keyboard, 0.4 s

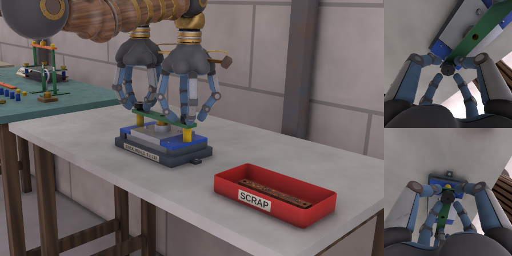R -5 271 1098, 0 100 0, -98 0 -17, 50, tips 0 -34 179, 34 0 178, 0 35 179, -35 0 179. L -142 272 1239, 0 100 0, 61 0 -79, 50, tips 0 35 179, 35 0 179, 0 -35 179, -35 0 178. Camera 392, 1 27 96, 100 -2 0

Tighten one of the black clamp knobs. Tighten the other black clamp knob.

R> q5 x31 thumb 0 11 0 index -14 0 0 middle 0 -13 0 ring 13 0 0 L> w1 q5 x31 thumb 0 -10 0 index -14 0 0 middle 0 12 0 ring 15 0 0
